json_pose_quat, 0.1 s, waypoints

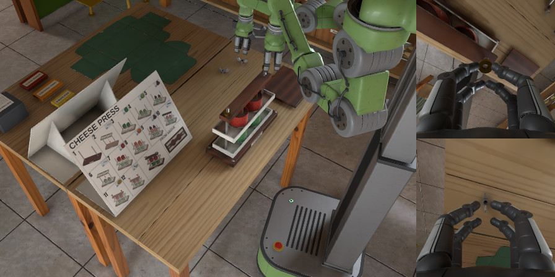R 522 -418 75, 0 0 -100, -3 100 0, 17, tips 19 -17 147, 18 17 147, -18 16 147, -18 -16 147. L 342 -129 259, 0 0 -100, 26 -97 0, 19, tips 18 17 147, 18 -18 147, -18 -7 144, -18 8 144. Base. Camera 155 1017 1203, 22 -61 -76, -94 -35 0
{"right": {"position": [0.522, -0.418, 0.075], "rotation": [0.000, 0.013, -1.000, 0.000], "gripper": 0.017, "thumb": [0.019, -0.017, 0.147], "index": [0.018, 0.017, 0.147], "middle": [-0.018, 0.016, 0.147], "ring": [-0.018, -0.016, 0.147]}, "left": {"position": [0.342, -0.129, 0.259], "rotation": [0.000, 0.992, 0.129, 0.001], "gripper": 0.019, "thumb": [0.018, 0.017, 0.147], "index": [0.018, -0.018, 0.147], "middle": [-0.018, -0.007, 0.144], "ring": [-0.018, 0.008, 0.144]}, "base": [0.000, 0.000, 0.000]}

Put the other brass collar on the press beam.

{"right": {"rotation": [0.002, 0.014, -1.000, 0.002], "gripper": 0.018, "middle": [-0.018, 0.017, 0.147]}, "left": {"position": [0.342, -0.130, 0.248], "rotation": [0.002, 0.992, 0.127, -0.001], "gripper": 0.005, "thumb": [0.018, 0.009, 0.144], "index": [0.018, -0.006, 0.143], "middle": [-0.018, -0.007, 0.143], "ring": [-0.018, 0.007, 0.143]}}
